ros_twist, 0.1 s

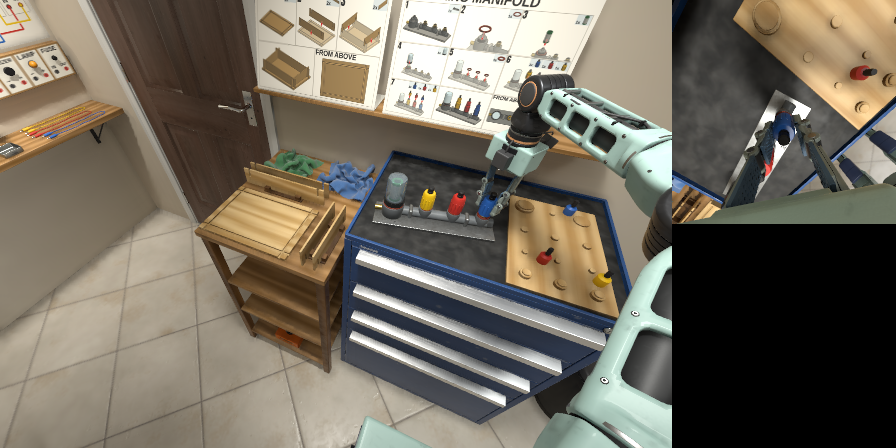R 669 27 97, 1 -1 -100, -58 -81 0, 33. Base. Camera -6 167 607, 63 28 -72, 40 -92 0

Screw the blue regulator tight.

twist: {linear: {x: 0.005, y: -0.007, z: -0.010}, angular: {x: 0.01, y: -0.01, z: -0.27}}
gripper: {position: 0.024}
cmd_vel: {linear: {x: 0.000, y: 0.000}, angular: {z: 0.00}}
